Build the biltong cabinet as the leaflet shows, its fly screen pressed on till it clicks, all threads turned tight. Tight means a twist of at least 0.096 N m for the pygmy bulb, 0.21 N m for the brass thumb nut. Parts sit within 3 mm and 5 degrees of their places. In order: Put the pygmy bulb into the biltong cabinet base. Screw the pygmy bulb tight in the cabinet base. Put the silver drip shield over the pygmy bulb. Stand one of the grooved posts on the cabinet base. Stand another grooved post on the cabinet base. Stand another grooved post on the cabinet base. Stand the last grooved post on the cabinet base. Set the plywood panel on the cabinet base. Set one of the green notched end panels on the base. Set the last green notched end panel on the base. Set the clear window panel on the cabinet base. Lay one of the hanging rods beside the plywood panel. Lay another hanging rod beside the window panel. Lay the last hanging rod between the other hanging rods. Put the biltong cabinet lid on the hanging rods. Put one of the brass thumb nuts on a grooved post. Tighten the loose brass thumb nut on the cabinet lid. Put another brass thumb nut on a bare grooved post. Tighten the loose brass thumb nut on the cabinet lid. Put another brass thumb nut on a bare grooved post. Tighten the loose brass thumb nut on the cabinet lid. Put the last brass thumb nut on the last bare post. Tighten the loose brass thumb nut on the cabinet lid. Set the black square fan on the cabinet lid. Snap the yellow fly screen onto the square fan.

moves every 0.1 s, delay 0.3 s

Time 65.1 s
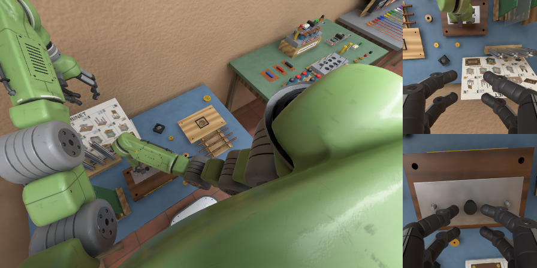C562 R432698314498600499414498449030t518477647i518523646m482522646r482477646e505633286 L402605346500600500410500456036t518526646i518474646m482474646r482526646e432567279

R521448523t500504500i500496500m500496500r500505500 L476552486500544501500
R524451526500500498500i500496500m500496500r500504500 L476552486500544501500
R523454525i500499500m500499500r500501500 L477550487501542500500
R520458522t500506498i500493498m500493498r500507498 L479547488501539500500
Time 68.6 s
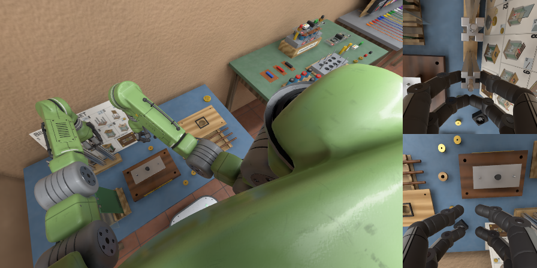C562 R448652333500600500414500449015t518485647i518515646m482515646r482485646e508618294 L378671333500600500445500584016t518516645i518484645m482495641r482505641e423601269

Lm500529480r500471480
R502499500 L501497499
R507499503 L501492499
R515500507 L502485499
R526500513 L502476499
R535499519 L504469499500499500500
R544499524 L511466499500492500500
R549499527 L521468499500485500500
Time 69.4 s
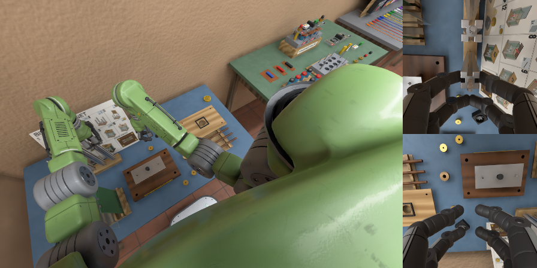C562 R451652335500600500414500449015t518485647i518515646m482515646r482485646e510618294 L379668333500600500445500584016t518516645i518484645m482495641r482505641e423600269

R551499529 L532473499500478500500
R550499529500500499500 L541478498500474500500
R546500527 L547482498499472500500
R541500523 L550485499499471500500
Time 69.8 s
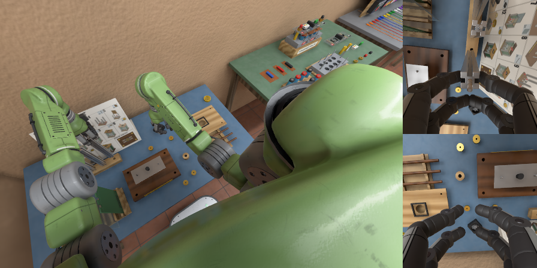C562 R467652345499600500414499449015t518484647i518515646m482515646r482485646e519618294 L383655333500600500436499577016t518516645i518484645m482495641r482505641e426597267

R533499519 L551488499500470499500
R526499514 L551489499500470499500
R517499509 L550491499499470499500
R510499505 L551492499499470500500
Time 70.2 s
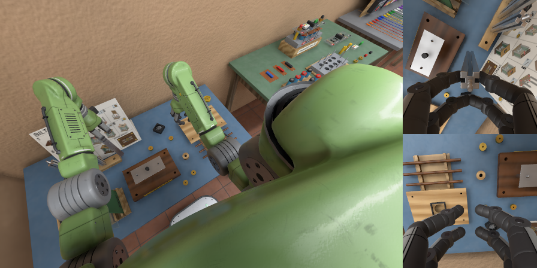C562 R486652357499600500414499449015t518484647i518515646m482515646r482485646e525616296 L401647332499600500412499547016t518516645i518484645m482495641r482505641e435600264

L552494498500471500500e521500495
Re499500501 L551495497500471499500e520497494
Re499502501 L551497495500471499500e519498494
Re499503501 L550501493500472499500e518501493
